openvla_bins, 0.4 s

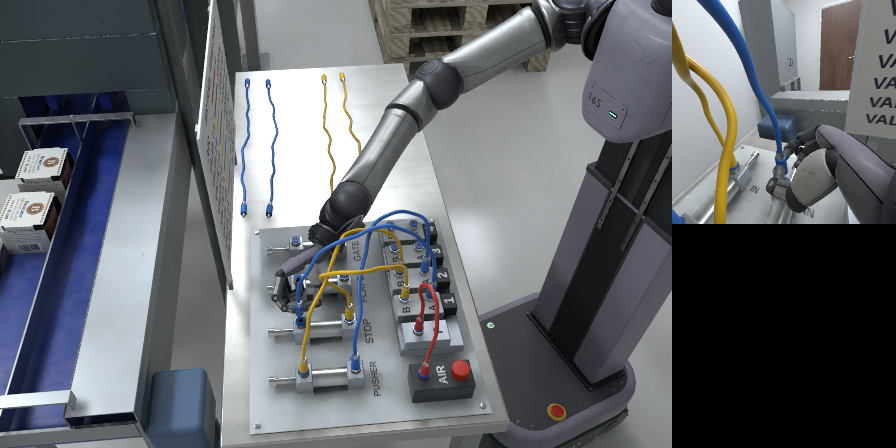R -58 143 987, 8 99 -14, -99 7 -8, 2, tips 15 28 90, 16 49 92, 6 37 53, -8 36 47. Base. Camera 893, -1 -69 -73

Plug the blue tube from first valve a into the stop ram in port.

128 130 131 126 128 128 0 128 125 130 128 130 130 128 128 128 128 128 128 128 128 128
